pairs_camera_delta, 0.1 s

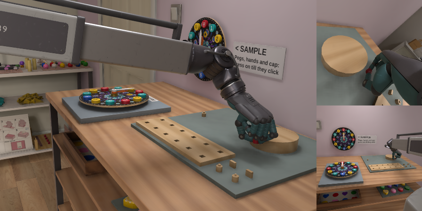R 246 100 831, 0 97 25, 76 16 -63, 0, tips 18 34 104, 18 61 104, 7 32 71, -8 28 66, -16 31 57. Base. Camera 350, 2 -96 -27

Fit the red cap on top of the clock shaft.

position x=-32 y=-33 z=+25 rotation rx=-0.1 ry=-3.0 rz=-0.4 grip=+1 thumb thumb_x=+1 thumb_y=+5 thumb_z=-3 index index_x=+1 index_y=-6 index_z=-3 middle middle_x=+0 middle_y=+0 middle_z=+0 ring ring_x=+0 ring_y=+0 ring_z=-2 little little_x=+0 little_y=+0 little_z=+1 | base forward=+0 left=+0 turn_left=+0.0
